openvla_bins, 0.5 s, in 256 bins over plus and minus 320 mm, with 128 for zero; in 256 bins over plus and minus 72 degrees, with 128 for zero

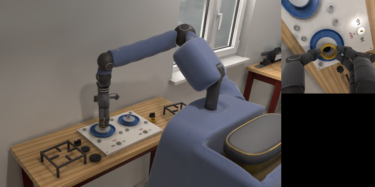R -206 151 1577, -7 91 42, 21 42 -88, 44, tips 0 -33 176, 15 34 178, -15 33 178. Base. Camera 871, 6 -91 -41

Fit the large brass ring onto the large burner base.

128 129 128 128 128 128 48 128 128 128 128 128 128 128 128 128 128 128 128
